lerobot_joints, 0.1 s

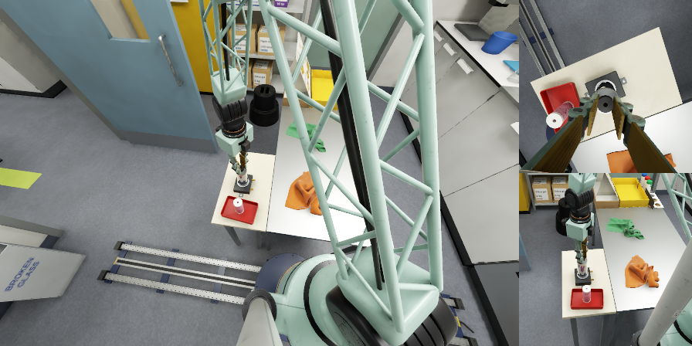R joints -40 38 128 0 14 160, 483 379 185, 0 0 -100, 87 -50 0, 29. Torso joints 256. Camera 47 220 870, 52 8 -85, 15 -99 0
{"j1.pos": -40.0, "j2.pos": 37.9, "j3.pos": 128.1, "j4.pos": -0.3, "j5.pos": 14.2, "j6.pos": 160.3, "grip.pos": 16, "t1.pos": 255.9}

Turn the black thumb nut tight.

{"j1.pos": -40.0, "j2.pos": 37.9, "j3.pos": 128.1, "j4.pos": -0.3, "j5.pos": 14.3, "j6.pos": 160.2, "grip.pos": 0, "t1.pos": 255.9}
